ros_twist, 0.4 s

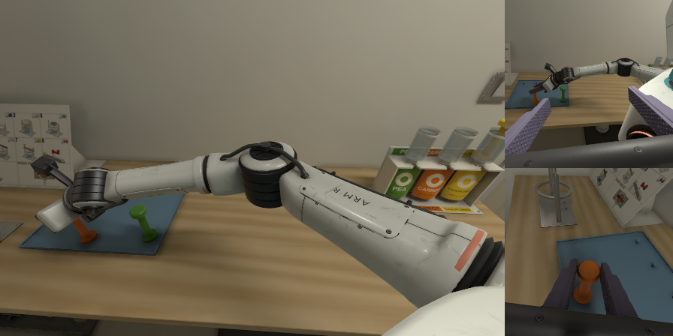R 676 190 976, 65 48 -59, 60 -80 0, 37. L 150 273 1325, 68 -65 -34, -61 -76 25, 128. Base. Head -29 36. Camera 147 -42 1366, 71 -39 -59, -48 -87 0

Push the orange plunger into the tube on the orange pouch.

right_twist: {linear: {x: 0.000, y: 0.000, z: 0.008}, angular: {x: 0.00, y: 0.00, z: 0.00}}
right_gripper: {position: 0.026}
left_twist: {linear: {x: 0.000, y: 0.000, z: 0.000}, angular: {x: 0.00, y: 0.00, z: 0.00}}
left_gripper: {position: 0.128}
cmd_vel: {linear: {x: 0.000, y: 0.000}, angular: {z: 0.000}}
head: {pan: 0.00, tilt: 0.00}
